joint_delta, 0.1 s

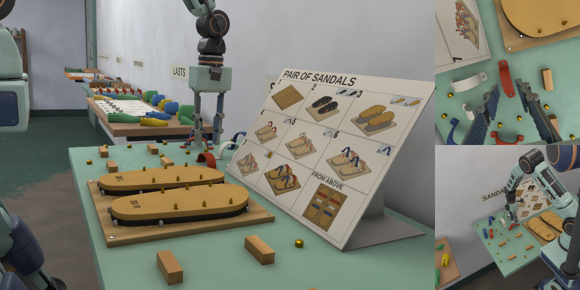R joints -19 41 -11 104 12 36 90, 513 85 74, 0 0 -100, -100 -2 0, 38. Torso joints 398. Base. Camera 122 -788 283, 42 88 -23, 91 -42 5

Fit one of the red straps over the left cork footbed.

R496503498494502505509500
